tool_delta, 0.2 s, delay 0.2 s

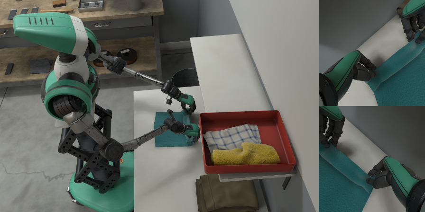R 108 1416 1041, 12 99 9, 96 -14 23, 5, tips 16 32 125, 21 52 126, 3 52 127, -13 47 121, -27 49 110. L 99 1415 1213, 13 99 -10, -98 14 13, 3, tips 16 -35 126, 22 -53 126, 4 -53 127, -12 -48 122, -28 -49 110. Base. Camera 2241, -4 74 67, 100 6 0

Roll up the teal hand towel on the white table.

R504485486486495499495t501520494i499489496m501493497r500499500l500500500 L503515486515495501497t501479493i499511496m501506497r500501500l500500500 B500500500
